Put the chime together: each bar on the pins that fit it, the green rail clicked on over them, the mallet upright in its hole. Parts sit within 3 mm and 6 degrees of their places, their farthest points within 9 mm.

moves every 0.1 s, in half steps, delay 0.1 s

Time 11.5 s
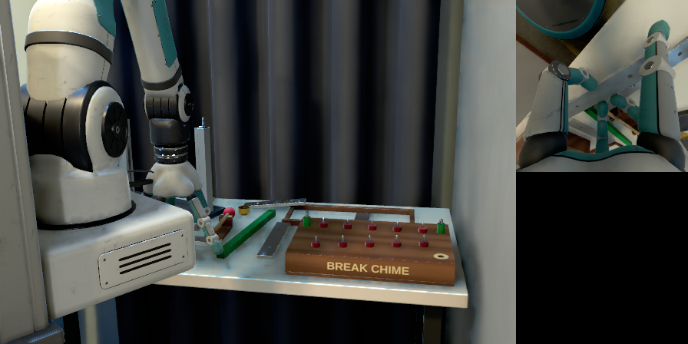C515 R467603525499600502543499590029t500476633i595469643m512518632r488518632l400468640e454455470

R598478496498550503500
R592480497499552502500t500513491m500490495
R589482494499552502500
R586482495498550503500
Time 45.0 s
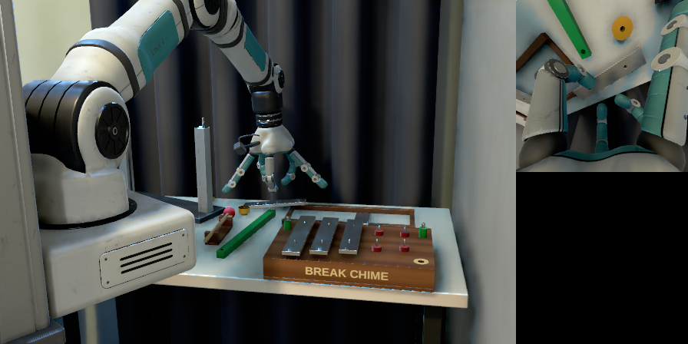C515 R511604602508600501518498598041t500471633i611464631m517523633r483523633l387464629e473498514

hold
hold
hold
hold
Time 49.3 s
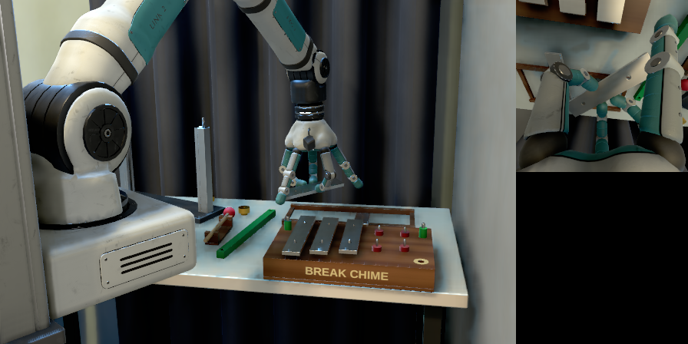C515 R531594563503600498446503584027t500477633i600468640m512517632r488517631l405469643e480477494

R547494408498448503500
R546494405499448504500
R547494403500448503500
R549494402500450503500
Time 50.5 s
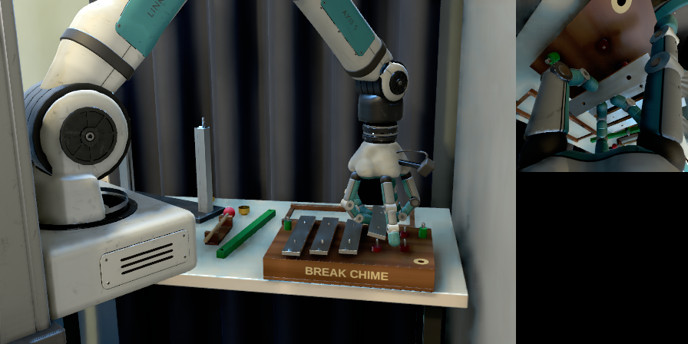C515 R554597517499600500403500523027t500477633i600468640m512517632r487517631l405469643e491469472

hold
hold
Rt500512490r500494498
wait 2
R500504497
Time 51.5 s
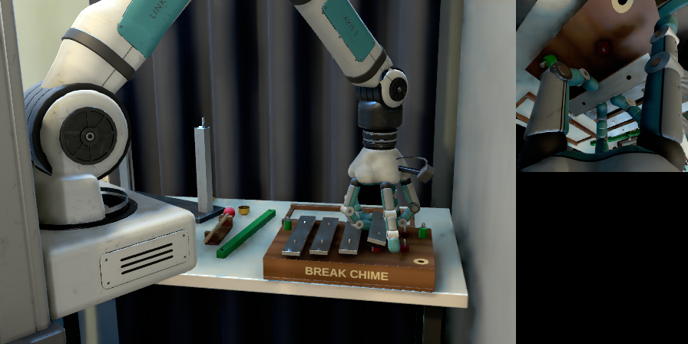C515 R554599517499600499403500523027t500477633i600468640m512517632r487517631l405469643e492470473

R500510497
R500510497
R500510497
hold
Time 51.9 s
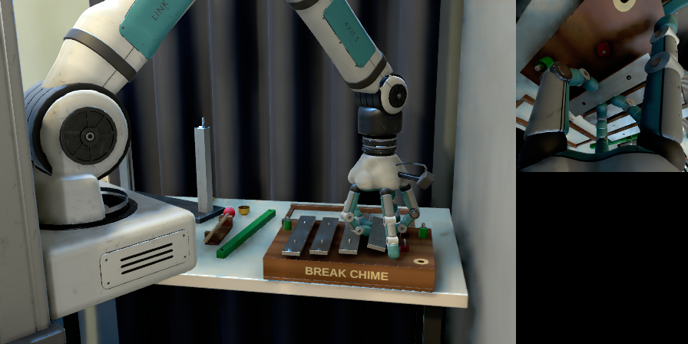C515 R554602517500600499403500523027t500477633i600468640m512517632r487517631l405469643e493471474

hold
Rm501493498r499494499
hold
hold
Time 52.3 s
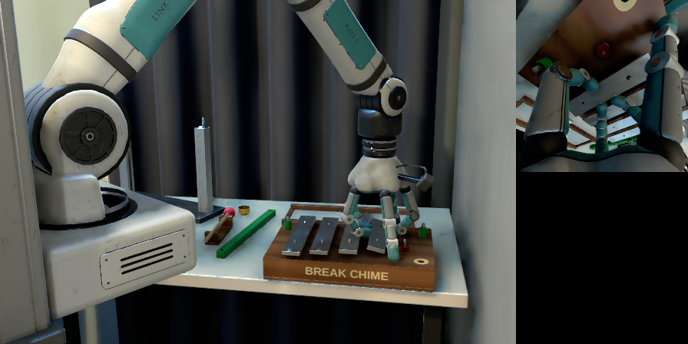C515 R554603517500600499403500523028t500477633i600468640m513517632r487517632l405469643e493471474

Rt500506495m500496499r500497499l498499499
Rt500499500m500500499r500500499l499500500
hold
Rt500499500m501500500r499500500
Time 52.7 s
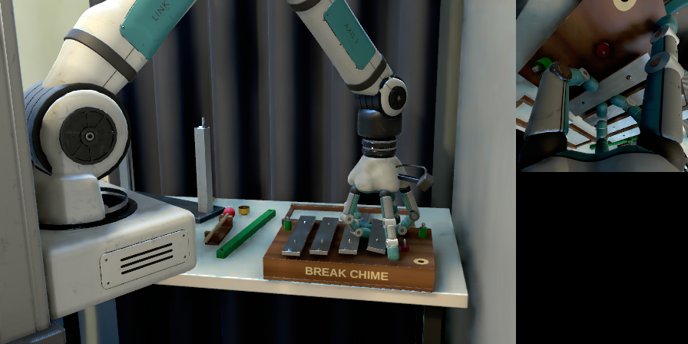C515 R554603517500600499403500523029t500477633i600468640m513518632r487518632l405470643e493471474

Rt500499500m501501500r499501500
Rt500498500i501500499l498499499
Rt500496500i502499498m503503500r497503500l496498497
Rt500497500m503503500r497503500
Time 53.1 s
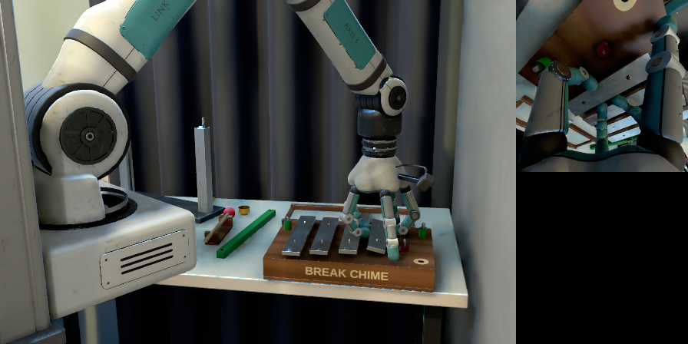C515 R554602517500600499403500523033t500474633i600467639m514519632r486520632l405469643e493471474

Rm503503500r497503500l497499498
Ri501500500l499500500
R498500499m499500500r500501500l501501501
Rm499499500r501499500l500501500
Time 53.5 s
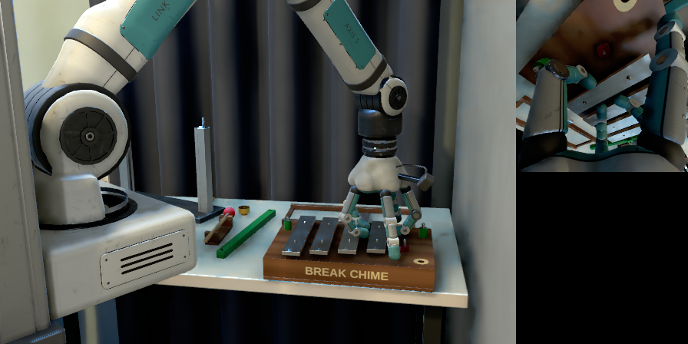C515 R554602517500600499403500523039t500473633i603467638m516522632r483522632l401468641e493471474

Rl499500500
hold
hold
R500484497
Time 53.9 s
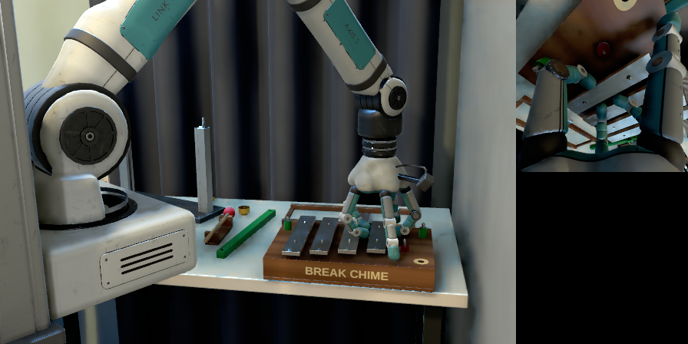C515 R554603517499600499403500523037t500472633i602467638m515521632r484521632l402469641e493471474

R500468500
R500454513500498500500i504499497l494498496
R500454533t500499500i506498495m501502501r499502501l490496493
R502468564499498502500i508497493
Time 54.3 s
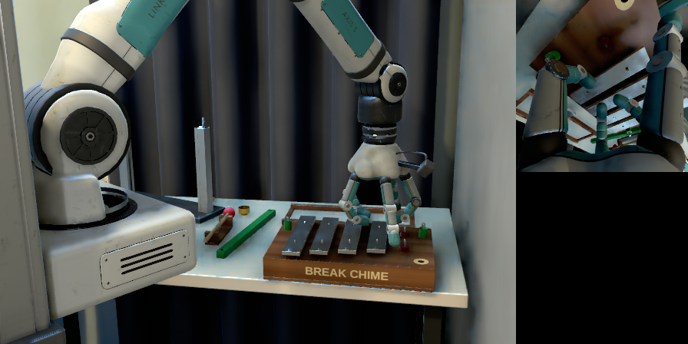C515 R554596519500600499403500523037t500472633i604466637m515521632r484521632l398468639e491469473

R502486591496498502500i507498494l495498496
R501498606495498504500i507498494m501501500l496499497
R501504608i504499496l496499497
R503510607498498503500i502499498l496499496
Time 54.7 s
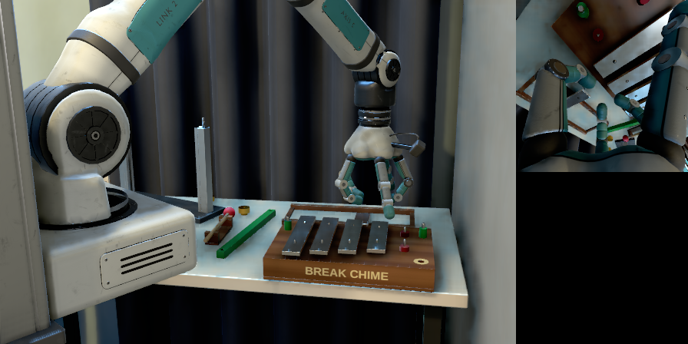C515 R555593539498600496402498521040t500471633i611464631m516523633r483523633l392465634e492475481

R503512607498498503500i502499498l496498496
R502518601498498503500
R502522591l498499498
R501528568499500502500
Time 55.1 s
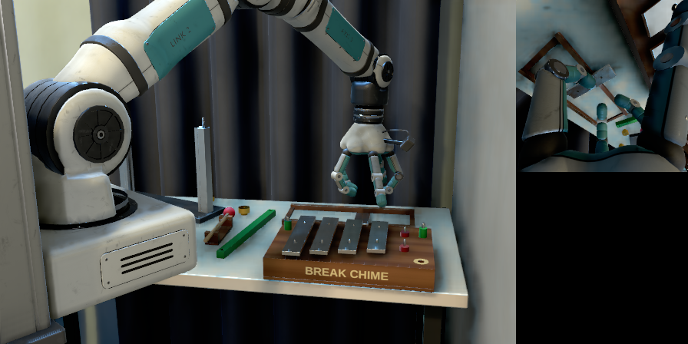C515 R555598564495600493402497520041t500471633i613463629m517523633r483523633l388463630e496494498

R502532544
R502534521
R500530503
R500516497
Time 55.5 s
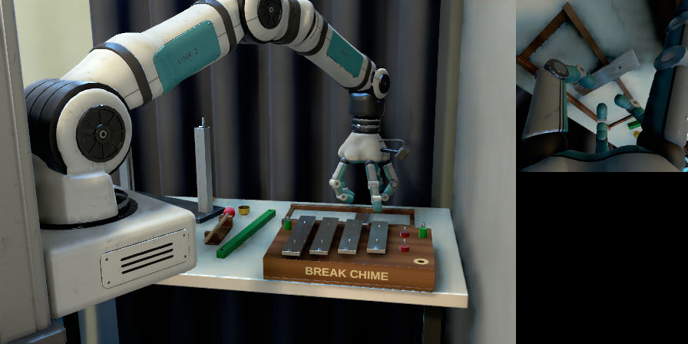C515 R555605570495600493402496520041t500471633i613463629m517523633r483523633l388463629e498504502

hold
hold
hold
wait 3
R501512496
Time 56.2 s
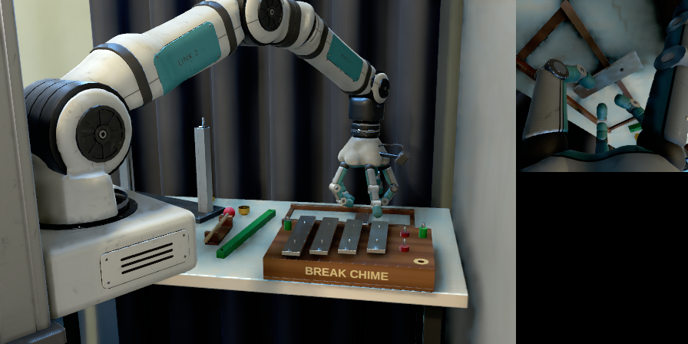C515 R555605570495600493402496520041t500471633i613463629m517523633r483523633l388463629e498504502

R500524493
R500530493498500499500
R499526494
R498522496
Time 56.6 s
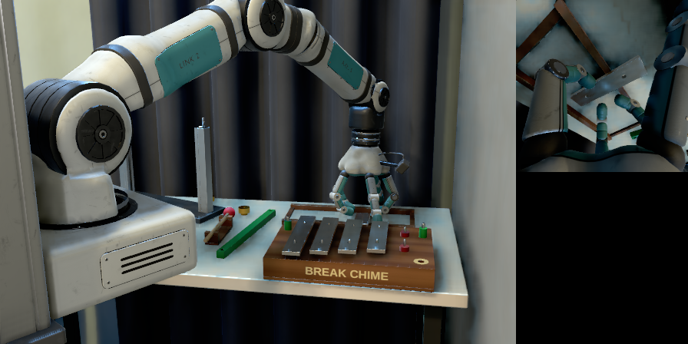C515 R556611570495600492402497520041t500471633i613463629m517523633r483523633l387463629e498507503

R498516496
hold
hold
Rt500502500m499499501r501499500
Rt500506500m497496500r503496500
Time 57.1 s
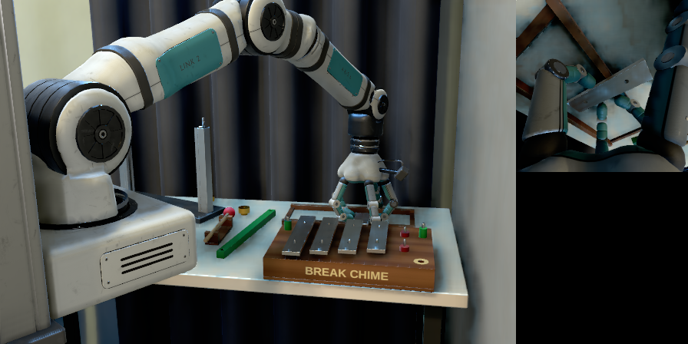C515 R555614569495600492402497520040t500472633i613463629m517523632r483523633l387463629e499508504

hold
Rt500505500m497496500r503496500
Rt500500499m500499500r500500499
Rt500507495i498501502m496495496r504494496l502501502
Rt500514489i495501504m493489491r508489491l506502505
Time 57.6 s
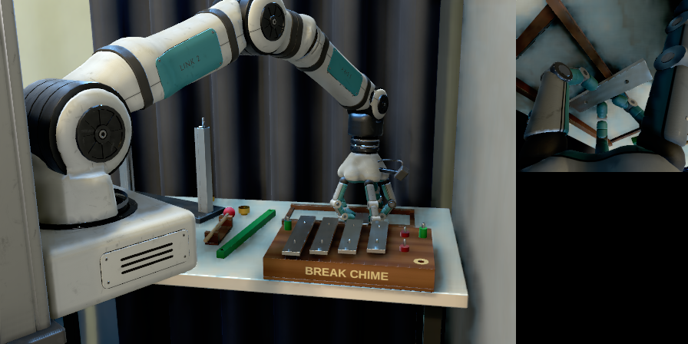C515 R555614569495600492402497520032t500476633i613463629m514520633r486520633l388463629e499508504

Rt500517487i493502506m490486489r510486489
Ri494502505m491486489l506502505
Rt500515491i494502505m492485489r508484489l506502505
Rt500514493i494502505r507484488l506502505
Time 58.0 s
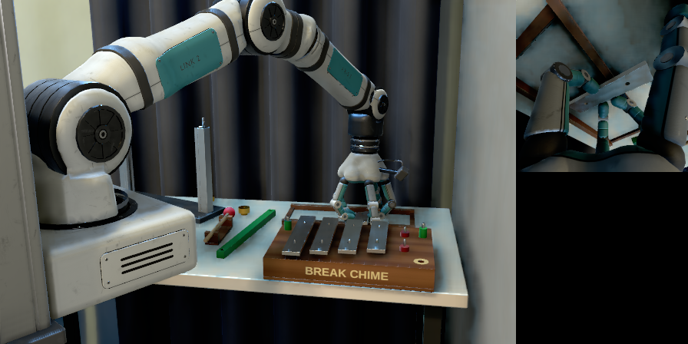C515 R555614570496600493402497520028t500480629i606465635m512520632r489520632l392465633e499507503

Rt500513493i494502504m492484488l506502505
Ri495502504m493484488l506502505
R500498497
R500488497t500512494i497501502m494485489r506485489
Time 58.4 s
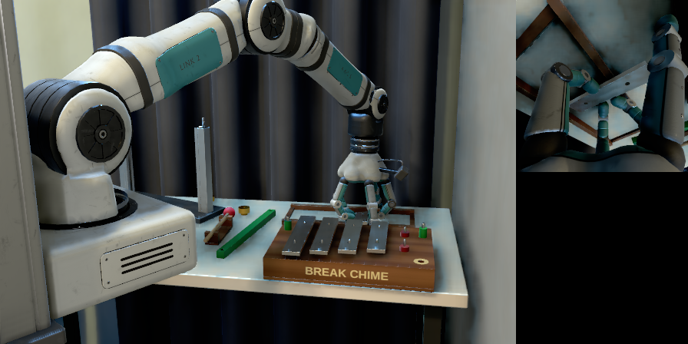C515 R555614570496600493402497520028t500479630i600468640m512520632r489520633l393465634e499507503

R500474497i500500499l506502505
R500458497t500511494i501500499l506502505
R500444493i498500501r505485489
R504436475502502501500i495502503m495485489
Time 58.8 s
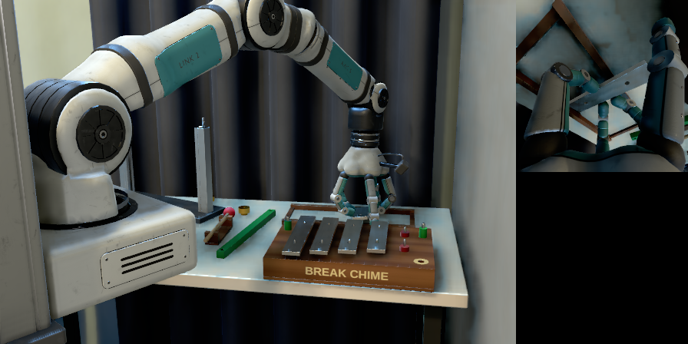C515 R555608569496600493402497520028t500479631i599468640m512520632r489520633l399467640e498503502

R509438452503502502500
R515450426504500501500
R517466408504500501500t500511494i498501501r504485489
R519478397504500501500i498500501
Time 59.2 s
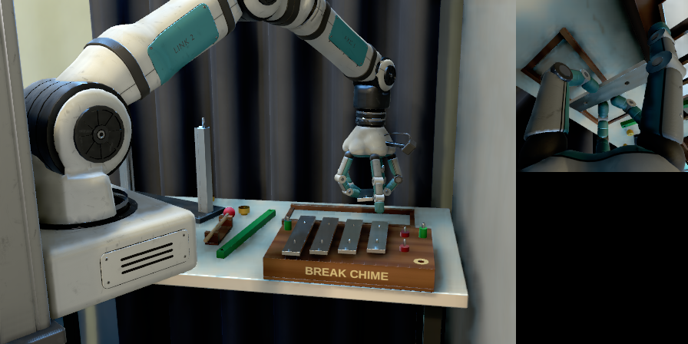C515 R558597558495600495402496521028t500479631i594470643m512520632r488519633l401468640e497489492

R519484394504500501500i498500501m496485489
R519490394504502501500t500511494i498500501
R519492397504502501500m497486490
R517496403
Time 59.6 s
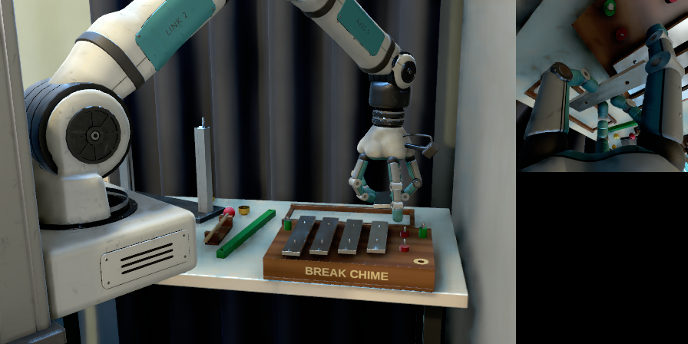C515 R561594539495600499402495521028t500478632i592470644m512519632r488519632l401468640e497480483

R516498412502500501500r503486490
R514500425502500501500
R510502440
R505510464500500500500
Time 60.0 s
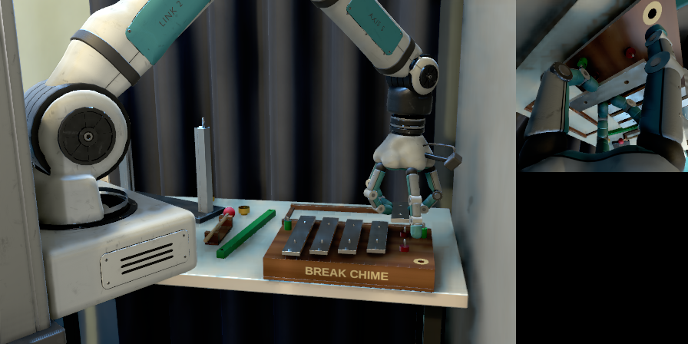C515 R565594518494600501403494521028t500478632i591470645m512519632r488519632l401468640e498474472

R503516482
R500512493m498486490r502486490
hold
R498498499
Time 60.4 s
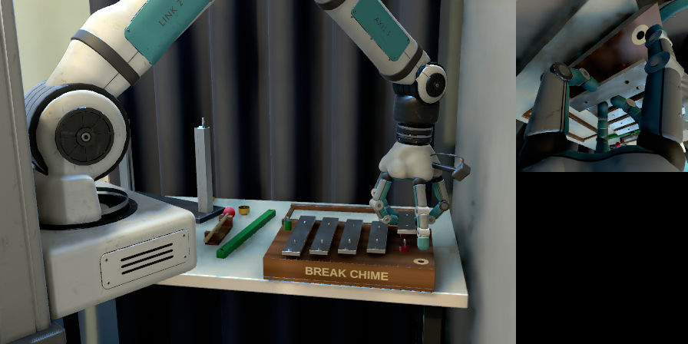C515 R566597515494600501403494521028t500477632i591470645m512519632r488519632l401468640e499475472

hold
hold
Rt500514492m498486491r501485491
hold
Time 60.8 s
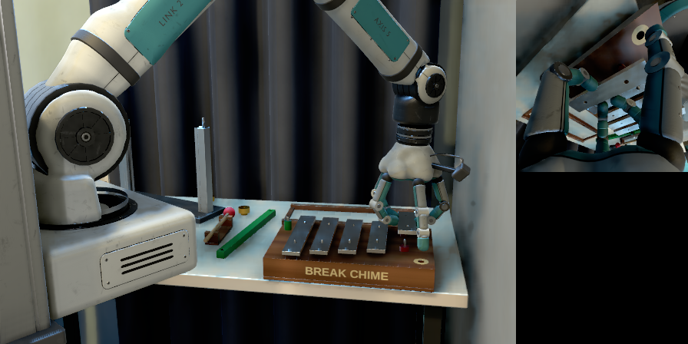C515 R566597515494600501403494521028t500477633i591470645m512518631r488518632l401468640e499475472

hold
R497502500501500496500
R496508499500502493500
R496510499t500513492m500486492r500486492
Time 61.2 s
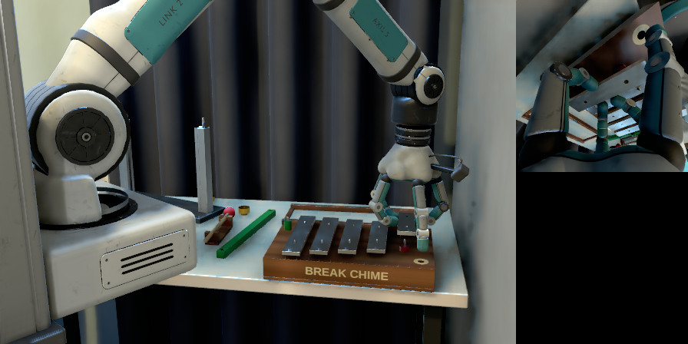C515 R566598515496600501402496522028t500477633i591470645m512518631r488518632l401468640e498474472

R498508499
R500508497
R500508497
R500510497
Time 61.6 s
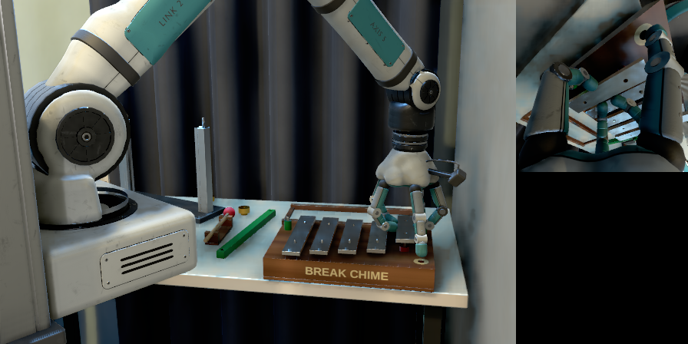C515 R565600515497600501403497522029t500477633i591470645m512518632r488518632l401468640e498475472

R498508499
R498508499
R498508499
Rt500514491m500486492r499486492
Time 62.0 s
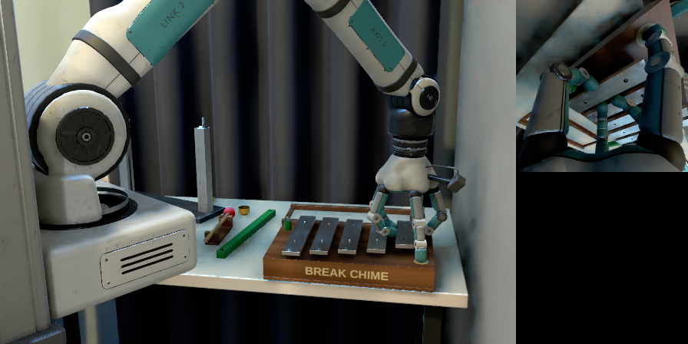C515 R565602515497600501403497522029t500477633i591470645m512518632r488518632l401468640e499476473

hold
hold
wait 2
Rt500507496m499494497r501494497
Rt500501500m500499500r500499500
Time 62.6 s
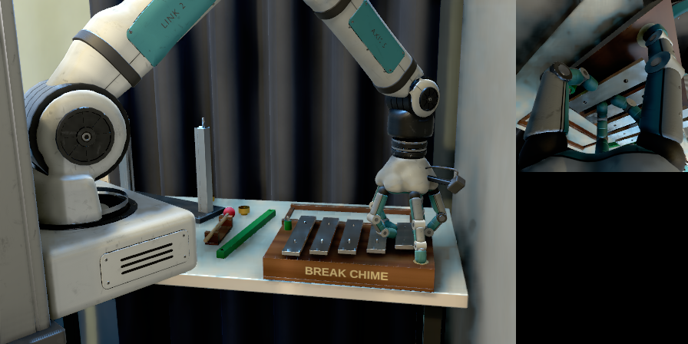C515 R565603515497600501403497522029t500477633i592470644m512518632r488518632l401468640e499476473

Rt500499500m501500500r499500500
R501500498m501501500r499501500
Rt500499499
Rt500499499m501501499r499501499
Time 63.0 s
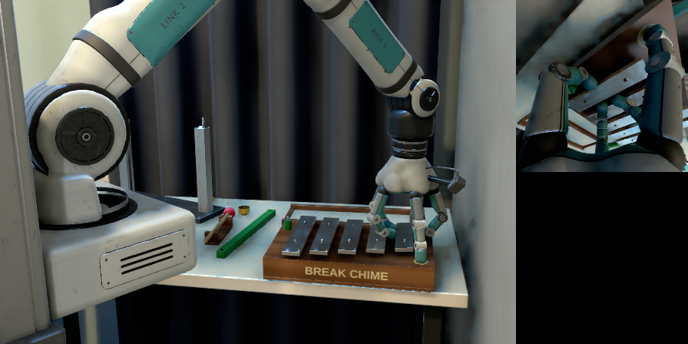C515 R566603515497600501403497522031t500475633i592471644m513519632r487519632l401468640e500476473

Rt500498500i500499500m501502500r498502500
hold
Rt500499500m501501500r499501500
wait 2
Ri499499500
hold
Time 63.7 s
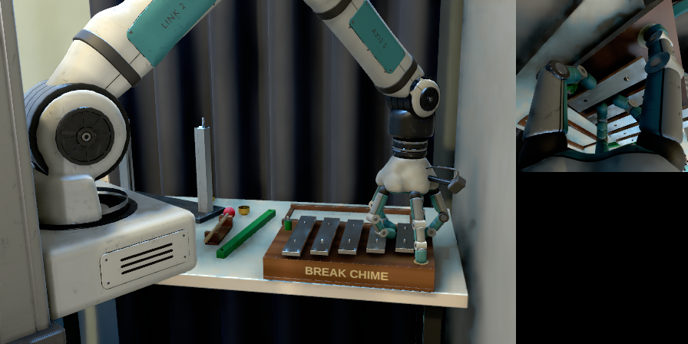C515 R566603515497600501403497522036t500473633i592470644m514521632r486520632l401468640e500476473

hold
R498484499
R496468499500504500500
R489454504500518500500i505498497l497499498
R475452514500536500500t500502500i521494485m500499501r500499501l487496489
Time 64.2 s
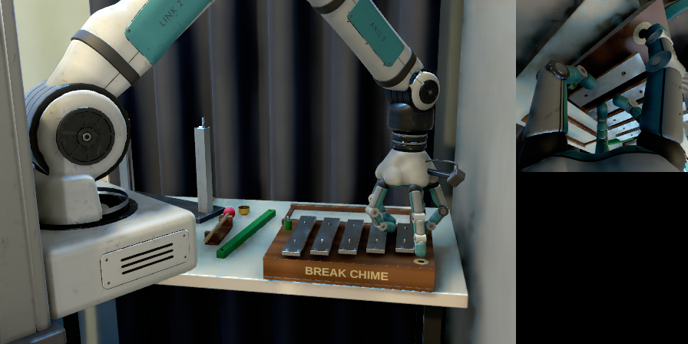C515 R565597516497600501404497528036t500473633i592469644m514521632r485521632l400468640e497473472

R455462526500554500500t500506500i521494485m498497501r502497501l487496489
R438476536499564502500m498496501
R434486538498570503500t500505500m497496500r503496500
R438492536498572503500t500504498i500501500m498496498r502496498l497499497
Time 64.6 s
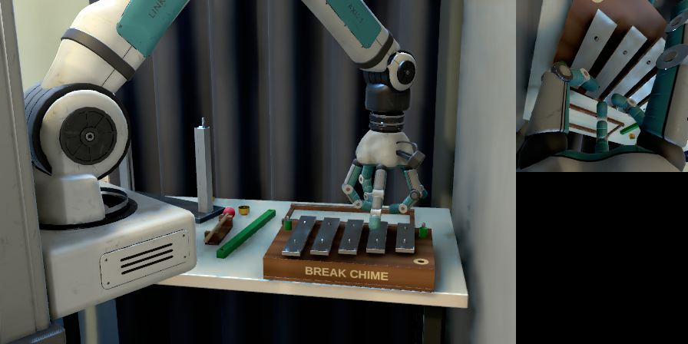C515 R555592522497600501421497562028t500478633i612463630m513518633r487518633l390464632e491469472

R443496532498572503500t500501500i501500500m499499500r501499500l497499497
R446498532498570503500l496499496
R447500530498570503500m500500501r500500501
R448498529498572503500
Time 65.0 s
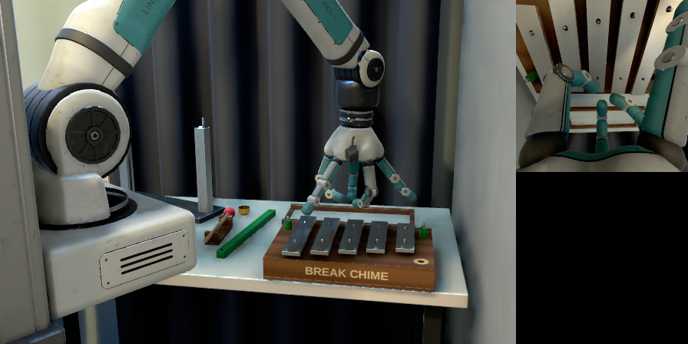C515 R542591529496600501464497593024t500480632i613464629m512516633r488516632l389464631e485467475

R450498527498572503500
R452498527498572503500
R452500527498572503500
R452500527498572503500
